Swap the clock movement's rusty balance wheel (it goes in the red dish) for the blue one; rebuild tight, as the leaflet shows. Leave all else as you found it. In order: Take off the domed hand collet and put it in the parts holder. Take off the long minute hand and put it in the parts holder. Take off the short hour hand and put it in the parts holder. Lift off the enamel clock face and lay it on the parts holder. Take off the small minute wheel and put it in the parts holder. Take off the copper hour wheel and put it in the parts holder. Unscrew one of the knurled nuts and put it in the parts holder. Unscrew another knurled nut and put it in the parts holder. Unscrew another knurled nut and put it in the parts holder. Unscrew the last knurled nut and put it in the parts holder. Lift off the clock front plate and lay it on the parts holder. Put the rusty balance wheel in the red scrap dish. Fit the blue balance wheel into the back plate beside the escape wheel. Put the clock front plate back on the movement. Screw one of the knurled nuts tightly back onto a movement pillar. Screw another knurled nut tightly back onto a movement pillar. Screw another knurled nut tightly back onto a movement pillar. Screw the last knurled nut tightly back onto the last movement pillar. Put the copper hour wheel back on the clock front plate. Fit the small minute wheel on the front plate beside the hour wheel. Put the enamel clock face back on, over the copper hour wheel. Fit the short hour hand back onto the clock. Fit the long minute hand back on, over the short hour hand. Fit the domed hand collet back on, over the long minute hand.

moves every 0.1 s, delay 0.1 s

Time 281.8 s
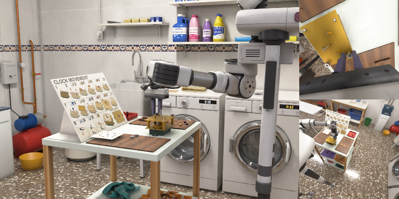C509 R510585654500600501406500533021e517526563

R500500500500438500500
R500500500500438500500e503487500
R500499500500438501500
R500499500500438501500
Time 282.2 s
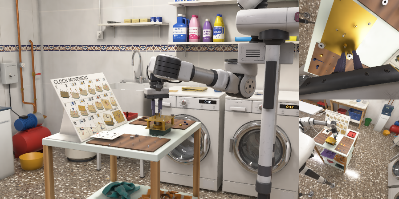C509 R510585654500600501414500448021e518520564

R500500500500438500500
R500500500500438500500
R499500500500438500500e503489501
R500500500500438500500e499502500
